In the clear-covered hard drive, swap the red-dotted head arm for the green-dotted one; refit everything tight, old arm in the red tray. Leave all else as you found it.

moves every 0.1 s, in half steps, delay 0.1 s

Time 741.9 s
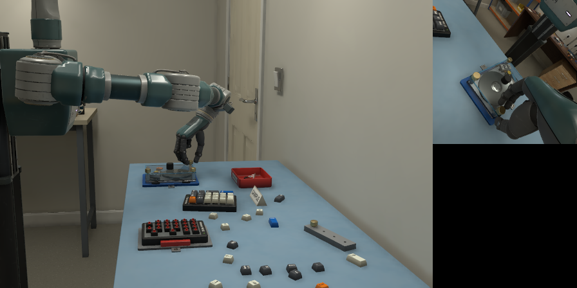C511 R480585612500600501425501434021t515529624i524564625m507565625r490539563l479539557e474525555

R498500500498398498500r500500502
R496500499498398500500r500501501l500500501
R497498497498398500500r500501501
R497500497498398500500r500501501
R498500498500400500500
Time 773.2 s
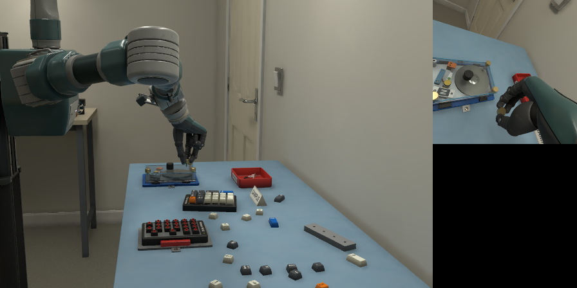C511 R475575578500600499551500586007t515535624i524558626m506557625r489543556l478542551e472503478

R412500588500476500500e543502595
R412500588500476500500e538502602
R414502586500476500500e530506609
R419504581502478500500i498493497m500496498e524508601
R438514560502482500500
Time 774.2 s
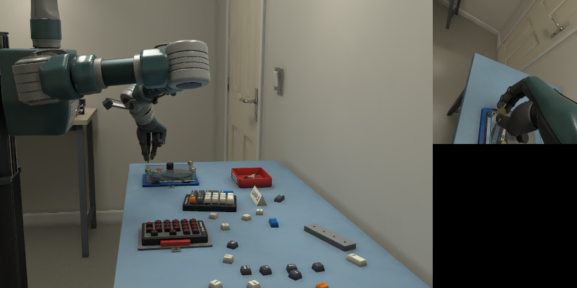C511 R447581606500600500526500597007t515535624i524558625m506557625r489543556l478542551e483508514

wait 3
R500502502
hold
R500500502
hold
hold
R495512503
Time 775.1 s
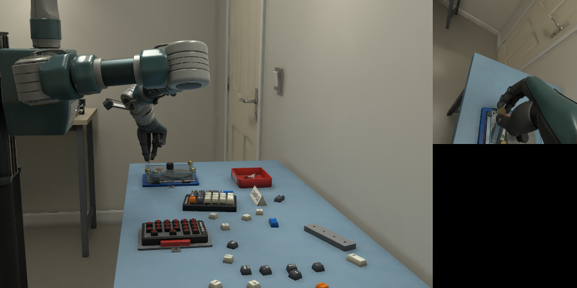C511 R448581606500600500526500597007t515535624i524558625m506557625r489543556l478542551e483508513

R493522505
R493520505
R497510503
R498506502m500497499
hold
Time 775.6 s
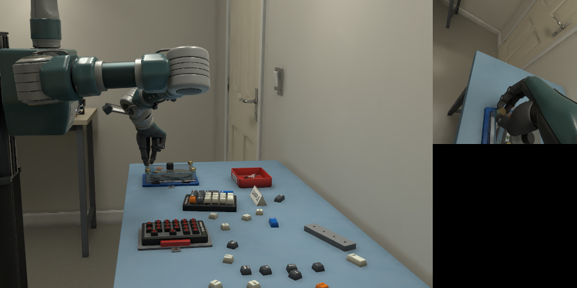C511 R447585606500600500526500597007t515534624i524557625m506556625r489543556l478542551e483511515

hold
R500498502
R500494502
R499494504
R499496506
R499500504
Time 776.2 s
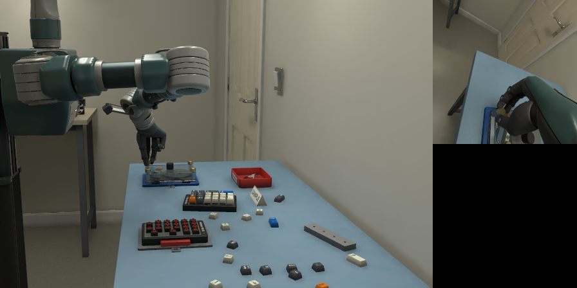C511 R447585606500600499526500597007t515534624i524557625m506557625r489543556l478542551e483511515

R499502504
hold
hold
R499498504
R499494504
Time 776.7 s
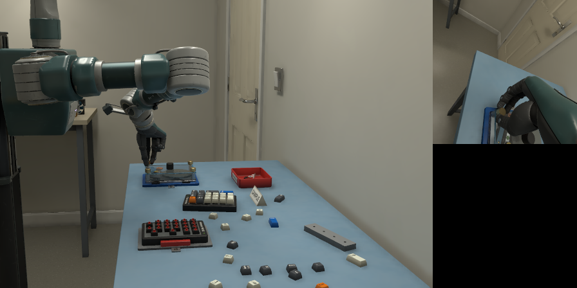C511 R447585607500600500526500597007t515534624i524557625m506556625r489543556l478542551e483511515

hold
hold
hold
R499496504
hold
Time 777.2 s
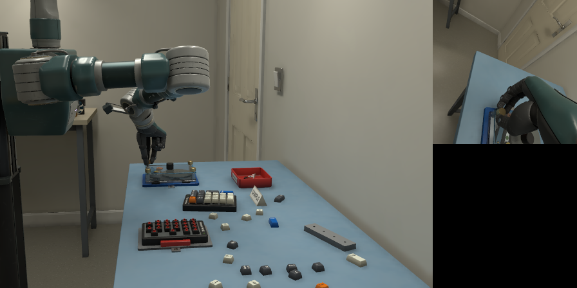C511 R447584607500600500526500597007t515534624i524557625m506556625r489543556l478542551e483511515

R496496499
R495500497
R497506497
R498512500
hold
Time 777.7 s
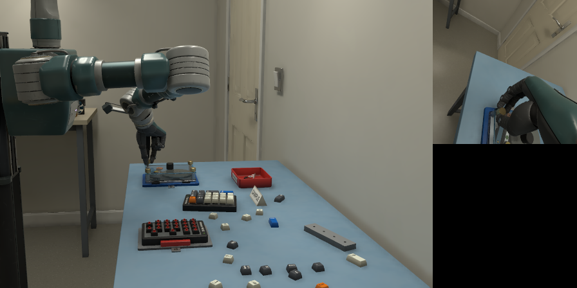C511 R447584606500600500526500597007t515535624i524557625m506557625r489543556l478542551e483511514

hold
hold
R498498502
R498492502
R497492503
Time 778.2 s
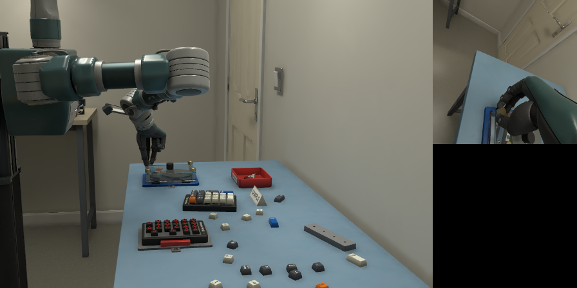C511 R447585606500600500526500597007t515535624i524557625m506557625r489543556l478542551e483511514

R497498505
R497506505
R497510503
R498508502
hold
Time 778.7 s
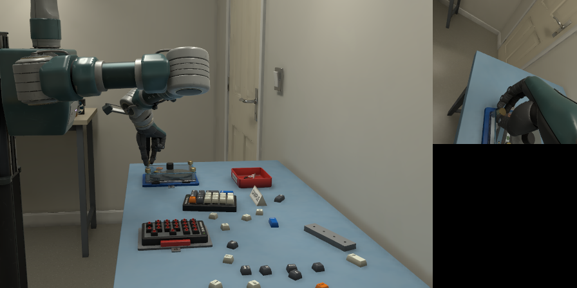C511 R447585607500600500526500597007t514534624i523557625m506557625r489543556l478542551e483512515

hold
R498498502
R498492502t502513496
R500492502
R502496500
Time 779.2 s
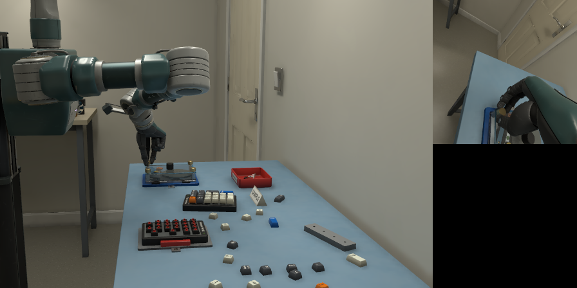C511 R447584607500600500526500597007t514534624i524557625m506557625r489543556l478542551e483511515

R502504500
R500510502
R498510502
R500504502500500500500t503513496m500496498
hold
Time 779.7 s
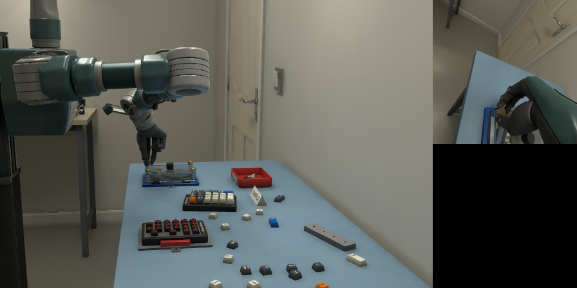C511 R447585606500600500526500597007t515534624i524557625m506556625r489543556l478542551e483512514

hold
R500496502
R498492502
R496492501t502511496i499494498m500498499
R494496501t501510497i499495499
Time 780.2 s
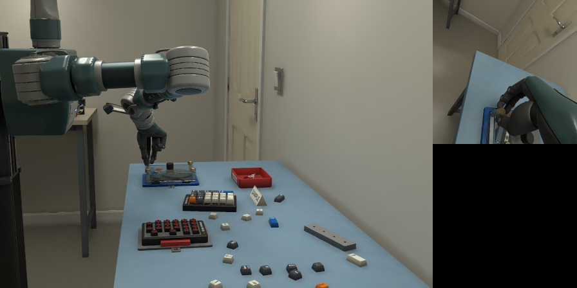C511 R447584607500600500526500597007t516535624i524558625m506556625r489543556l478542551e483511514

R494504501m500498499
R496512501t501509497
Ri498493498
R496506501t501511497i499495498m500496499
Ri499495498m500496499
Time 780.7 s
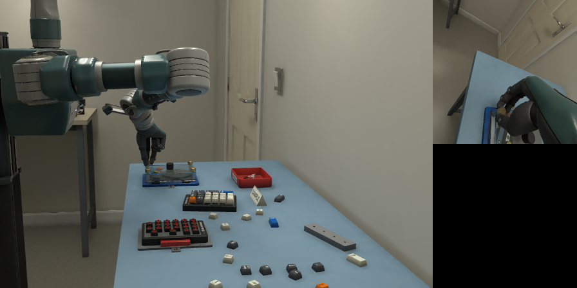C511 R447585606500600500526500597007t515535624i524558626m506557625r489543556l478542551e483512514

Rt501512496i499494498m500496498
hold
R496496501
R498492502
R500492502
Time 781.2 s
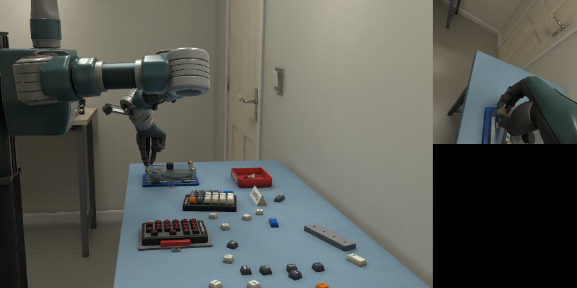C511 R447585606500600500526500597007t515535624i524558626m506557625r489543556l478542551e483512514

R502496500
R502506500
R500512502
hold
hold
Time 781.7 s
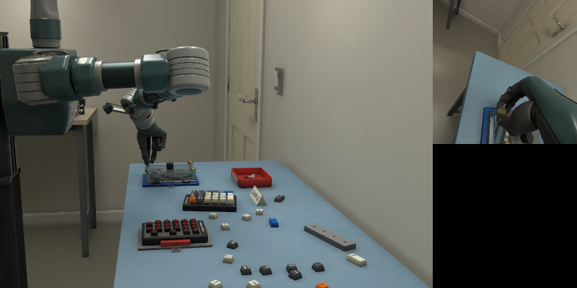C511 R447584606500600500525500597006t515536623i524558626m506557625r489543556l478542551e483511514

R498508500
hold
R498506500
R498502500
R498496502
